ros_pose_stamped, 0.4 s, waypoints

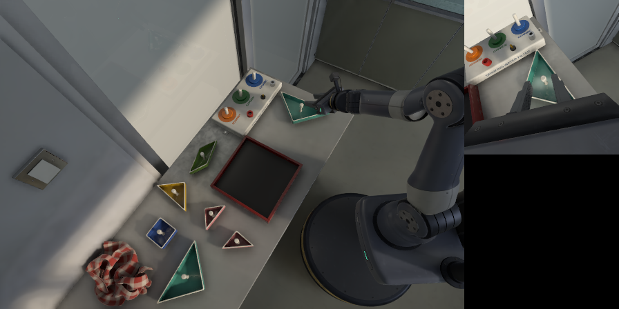R 270 -483 120, 43 -59 -68, -80 -59 1, 39. Base. Camera 515 139 1006, 8 -43 -90, -99 5 -11
pose: {position: {x: 0.2697, y: -0.4828, z: 0.1204}, orientation: {x: 0.818, y: -0.412, z: 0.358, w: 0.183}}
gripper: {position: 0.0385}
base: {forward: 0.0000, left: 0.0000, turn_left: 0.000}

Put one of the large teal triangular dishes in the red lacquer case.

pose: {position: {x: 0.2965, y: -0.5112, z: 0.0538}, orientation: {x: 0.820, y: -0.408, z: 0.358, w: 0.181}}
base: {forward: -0.0002, left: -0.0002, turn_left: 0.000}
